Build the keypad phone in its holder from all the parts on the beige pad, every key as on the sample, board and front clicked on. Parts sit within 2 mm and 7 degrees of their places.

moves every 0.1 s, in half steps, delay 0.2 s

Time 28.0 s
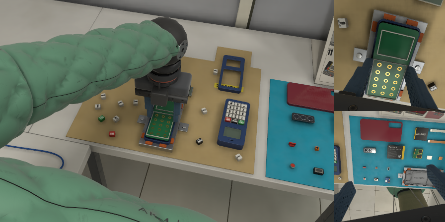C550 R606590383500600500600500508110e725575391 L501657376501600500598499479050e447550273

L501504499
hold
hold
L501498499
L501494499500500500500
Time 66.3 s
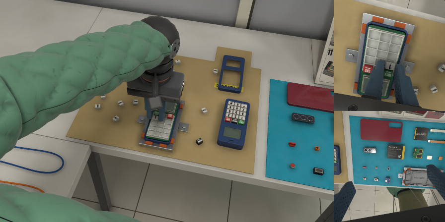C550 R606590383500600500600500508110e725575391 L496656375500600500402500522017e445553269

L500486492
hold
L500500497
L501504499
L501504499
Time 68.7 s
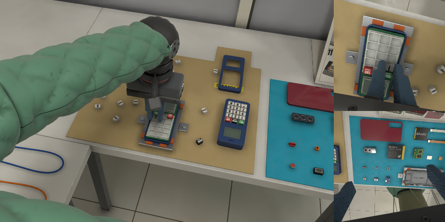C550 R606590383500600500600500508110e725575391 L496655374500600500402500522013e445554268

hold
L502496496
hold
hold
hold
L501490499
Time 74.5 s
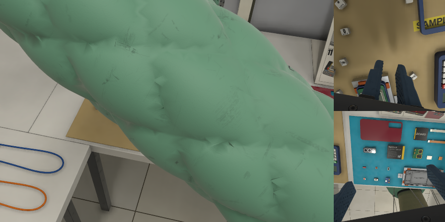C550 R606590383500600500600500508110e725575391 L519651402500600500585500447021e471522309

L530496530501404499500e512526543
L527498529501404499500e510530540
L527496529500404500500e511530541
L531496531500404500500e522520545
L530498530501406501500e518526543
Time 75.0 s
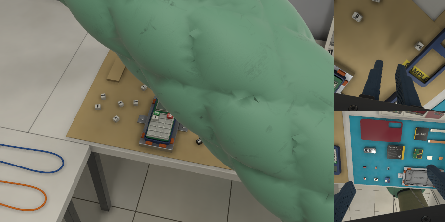C550 R606590383500600500600500508110e724574392 L526651410500600500595500532021e478519319

L530498530501406501500e522522545
L524504526501412499500e513532540
L523508522501426499500e517528539
L516514518500442500500e522522539
L512514510501466501500
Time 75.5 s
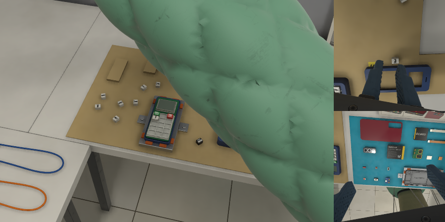C550 R606590383500600500600500508110e724574392 L533652419500600500540500591021e482523327

L507516502500486500500
L504508499500496500500
L501500499
hold
hold
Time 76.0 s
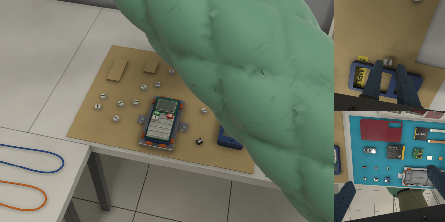C550 R606590383500600500600500508110e724575392 L535656421500600499519501598021e485525331

L503506494501498499500
L503516494
L503522494
L503520497
L503514497
L501506499
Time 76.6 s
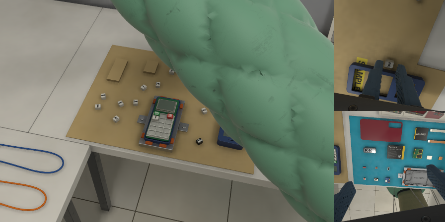C550 R606590383500600500600500508110e724575391 L536659420501600500519500598021e485526332

hold
hold
hold
L501496499501500501490
hold
hold
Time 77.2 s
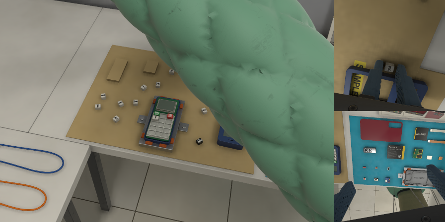C550 R606590383500600500600500508110e724575392 L536662420501600500519500598021e486527333

hold
L500494497
L500484497
L502470496500502500500
L495450486500512500500
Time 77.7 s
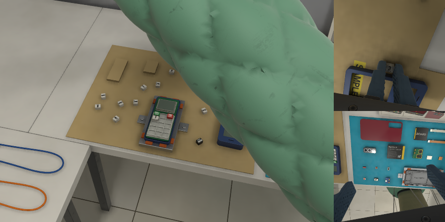C550 R606590383500600500600500508110e724575392 L535662420500600501519499598013e486527333

L484440471499524501500
L471448454500542500500
L461468438500558500500
L456486432499564501500
L455494430499568501500
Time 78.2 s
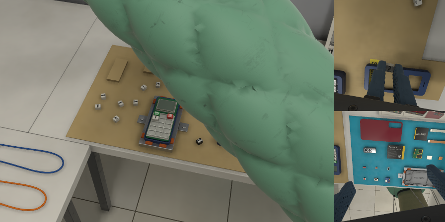C550 R606590383500600500600500508110e724574392 L532651415500600501536499593013e479523323

L456498429499568501500
L458496430500566500500
L456496432500566500500
L453498429499566501500
L456496429499566501500
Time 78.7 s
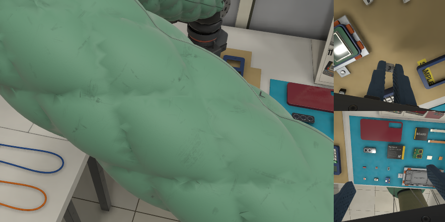C550 R606590383500600500600500508110e725575391 L520649397500600501583500555013e463530302

L457496433499564501500
L463496442500558500500
L470498449500548500500
L475504458499538501500
L481510468499528501500
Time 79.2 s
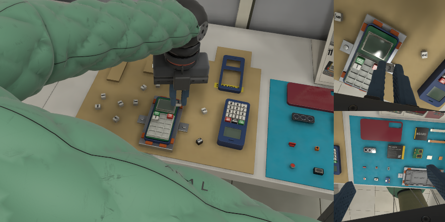C550 R606590383500600500600500508110e725575391 L508650379500600501600500500013e451541279

L489514483499516501500
L498514491
L501506499
hold
hold
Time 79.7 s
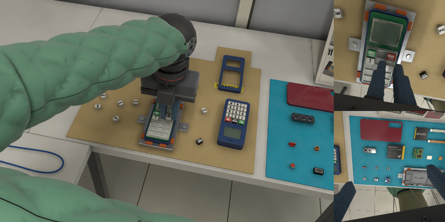C550 R606590383500600500600500508110e725575391 L504653373500600500598500478013e447548271

L502496496
hold
hold
hold
hold
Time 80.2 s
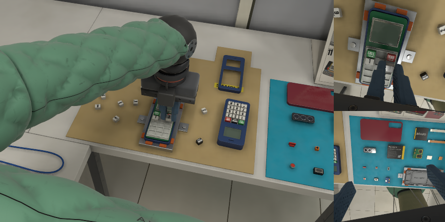C550 R606590383500600500600500508110e725575391 L504653373500600500598500478013e447548271

hold
L502498496
L502500496
L502504496
L500506497
L501506499
L501502499
L502500496
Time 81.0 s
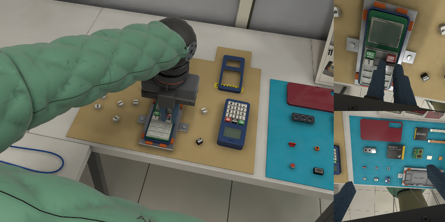C550 R606590383500600500600500508110e725575391 L504655372500600500598500478013e447549271

hold
hold
hold
L501500499500500500504
Le501502513
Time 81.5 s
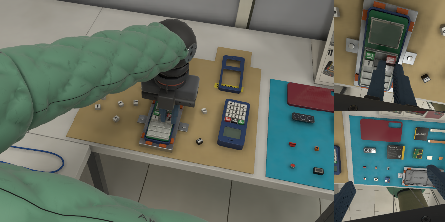C550 R606590383500600500600500508110e725575391 L504655373500600500598500478013e447549272

hold
L502498496
hold
hold
hold
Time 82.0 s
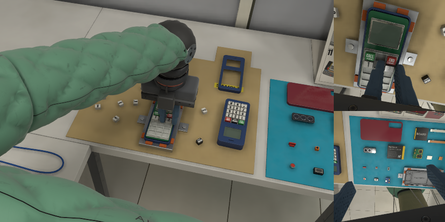C550 R606590383500600500600500508110e725575391 L504656373500600500598500478017e447550272

hold
L500484497
L496472498500496500500
L480472502500478500500
L462480506500456500504
L444490508500440500500
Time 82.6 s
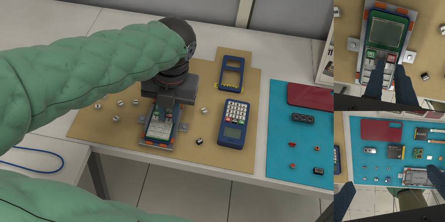C550 R606590383500600500600500508110e725575391 L504653373500600500598500479017e446550270

L433494510501430501500
L429496511501426501500
L430496510500426500500
L435496509500430500500e499508501
L442500508499438501500e498504504
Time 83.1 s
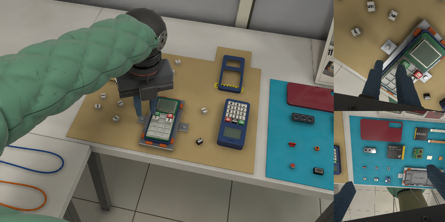C550 R606590383500600500600500508110e725575391 L489651375500600500595500532021e445554264

L453508505499450501500
L465516503501462501500
L482518501501478501500
L493514498
L500506497500498500500
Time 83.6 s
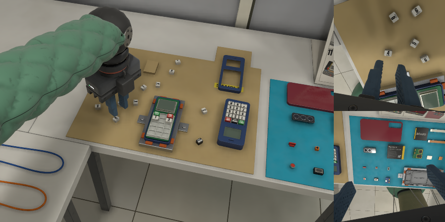C550 R606590383500600500600500508110e725575391 L474654378500600500566500575021e443558261

L502500496
hold
hold
L502506496
L500516497
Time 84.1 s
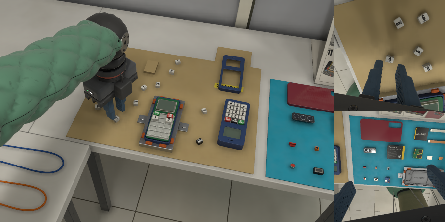C550 R606590383500600500600500508110e725575391 L473656378500600500563500578021e444558262

L500522497
L501518499
L502514496
L502504496501498501500
hold
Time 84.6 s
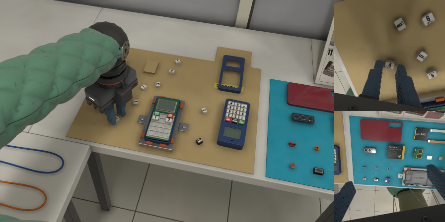C550 R606590383500600500600500508110e725575391 L473662378500600500563500578021e444557264

L503496497500500500490
hold
hold
hold
L499494496
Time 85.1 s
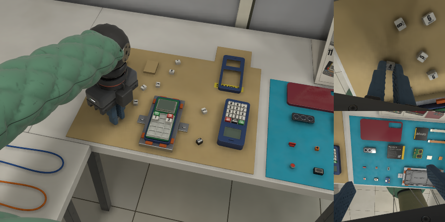C550 R606590383500600500600500508110e725575391 L473662378500600500562500578012e444557265

L502482496
L504466496500502500500
L513448493500518500500
L525440488500536500500
L540450482501556501500
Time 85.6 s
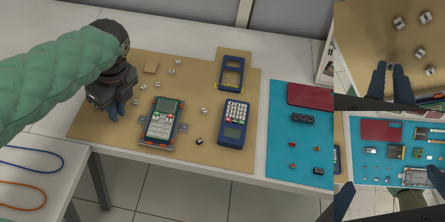C550 R606590383500600500600500508110e725575391 L474658378500600500564500577013e444557263

L552468477500572500500
L556484475499582501500
L556492478499582501500
L552496479500572500500
L545498481500562500500e503494519
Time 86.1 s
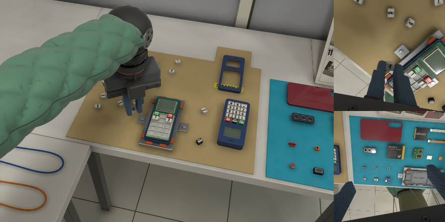C550 R606590383500600500600500508110e725575391 L486650374499600500596500526013e443558259

L535504484500550500500e502492517
L526512487499538499500
L516514491499520499500
L507514496500506500500
hold
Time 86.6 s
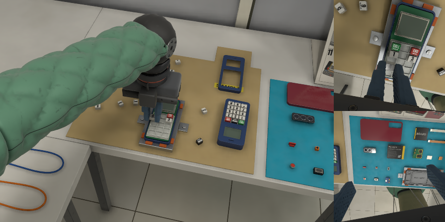C550 R606590383500600500600500508110e725575391 L495652370500600500598500479013e444557261

L500498497
hold
hold
L502498496
L502500496500502500500
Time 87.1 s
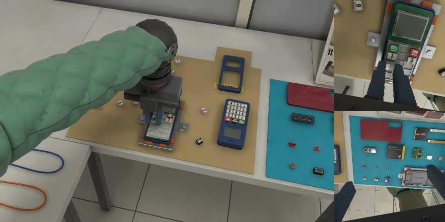C550 R606590383500600500600500508110e725575391 L495654370500600500598500479013e444557262

L502504496
L500506497
L500506497
L503504497
hold
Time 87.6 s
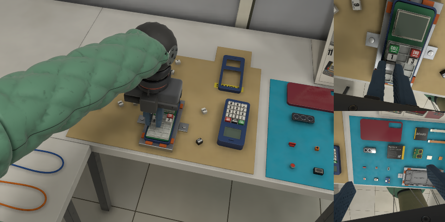C550 R606590383500600500600500508110e725575391 L495656370500600500597500478013e444557262

L502498496
hold
hold
L502498496500500500504
hold
hold
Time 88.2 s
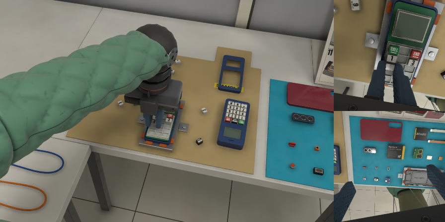C550 R606590383500600500600500508110e725575391 L495656370500600500597500478013e444557263

hold
L500488497
L499474499500498500500
L493470504500484500500
L480472516500462500500
L468480527500440500504
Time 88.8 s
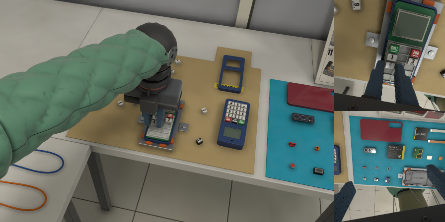C550 R606590383500600500600500508110e725575391 L495655370500600500598500478017e444557262

L459488535500424500500
L456496538500418500500
L453496538500416500500
L453496538501414501500e514474544
L455496536501414501500e514476544
